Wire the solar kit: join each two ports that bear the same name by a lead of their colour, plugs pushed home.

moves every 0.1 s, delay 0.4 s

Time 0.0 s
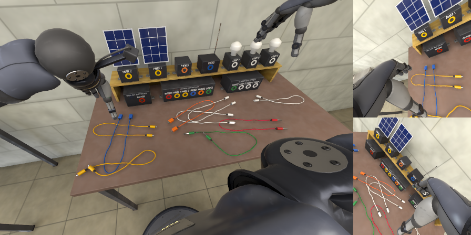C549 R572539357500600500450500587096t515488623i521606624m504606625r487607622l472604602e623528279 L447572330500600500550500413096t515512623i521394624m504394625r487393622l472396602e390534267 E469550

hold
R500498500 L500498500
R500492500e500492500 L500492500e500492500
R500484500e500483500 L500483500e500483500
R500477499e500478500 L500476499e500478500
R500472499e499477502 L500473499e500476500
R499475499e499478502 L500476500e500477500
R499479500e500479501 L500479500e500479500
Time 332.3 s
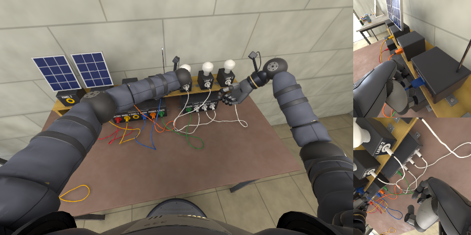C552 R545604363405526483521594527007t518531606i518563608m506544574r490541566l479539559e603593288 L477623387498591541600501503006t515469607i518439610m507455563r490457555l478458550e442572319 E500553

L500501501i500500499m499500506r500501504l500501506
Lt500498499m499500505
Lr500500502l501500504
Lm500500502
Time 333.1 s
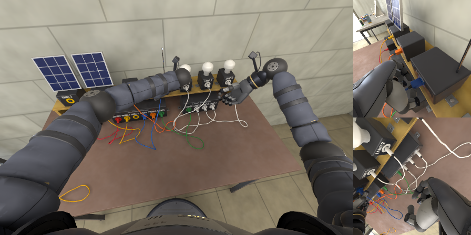C552 R545604363405526483521594527007t518531606i518563608m506544574r490541566l479539559e603594289 L477624388498591540600501503010t517471606i518435608m506456574r490460564l479461559e442572319 E500553

L491478489
L476478481
L463483475t500501500i500499500
L456491473e447495491
L453497473e447491488
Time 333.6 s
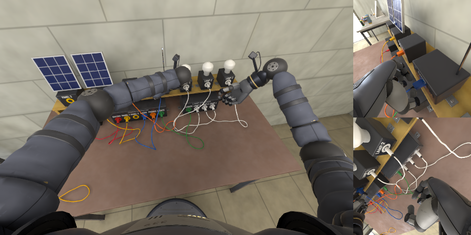C552 R545604363405526483520594527007t518531606i518563608m506544574r490541566l479539559e603594288 L476618385498591540600501503010t518471606i518435608m506456574r490460566l479461560e438570320 E500553

L453500473e449492484
L453501473499499500500e451495480
L453501473e453497476
L453501474e455497473
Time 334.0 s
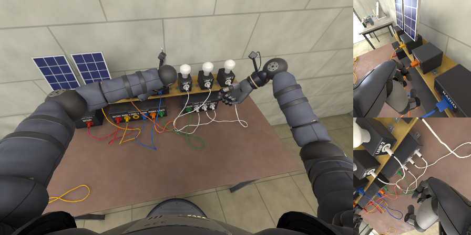C552 R545604363405526483521594527007t518531606i518563608m506544574r490541566l479539559e604593289 L459613374498591541600501503011t518471606i518434608m506456574r490460566l479461560e417568316 E500553

L453501474e457496470
L453502473500499500500e459495467
L453503474500497500500
L454505474499496500500
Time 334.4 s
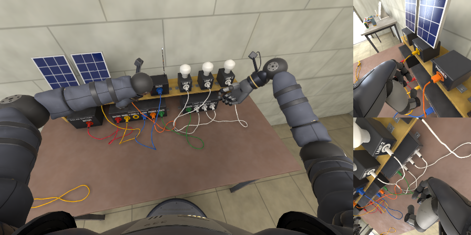C552 R545604363405526483520594527007t518531606i518563608m506544574r490541566l479539559e603594289 L438614363498591540600501503011t518471606i518434608m506456574r490460566l479461560e396566306 E500553

L454507474499495500500
L454510475500494500500
L454512475500492500500e477493464
L455513475500491500500e480491465
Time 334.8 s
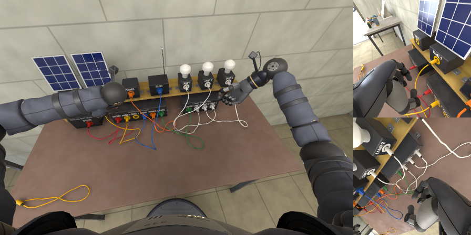C552 R545604363405526483521594527007t518531606i518563608m506544574r490541566l479539559e603593289 L418615352497592540600500507011t518471606i518434608m506456574r490460566l479461560e379564291 E500553

L456514475500491500500
L455515475500490501500
L455515475500490501500
L456515475500490500500
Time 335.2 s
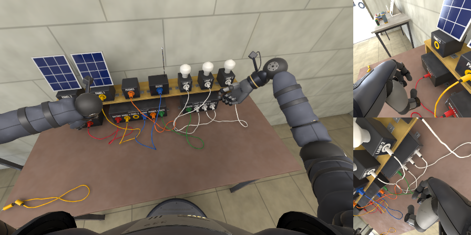C552 R545604363405526483521594527007t518531606i518563608m506544574r490541566l479539559e604593289 L400619342494592540599500516011t518471606i518434608m506456574r490460566l479461560e371562279 E500553

L457515473500490500500
L460515469500489500500
L463516465500488500500
L472513468500489500500
